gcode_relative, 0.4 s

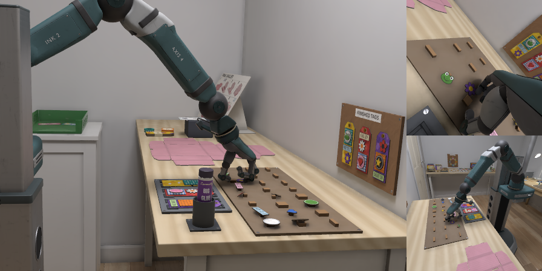R 209 -602 -1, -3 12 -99, 22 -97 -12, 24, tips 17 19 106, 16 74 107, 6 43 74. Base. Camera -977 -296 343, 97 -17 -17, -16 -99 4

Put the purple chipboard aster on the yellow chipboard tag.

G91 G1 X16.9 Y5.7 Z0.8 A0.0 B0.0 C1.5 S24.9
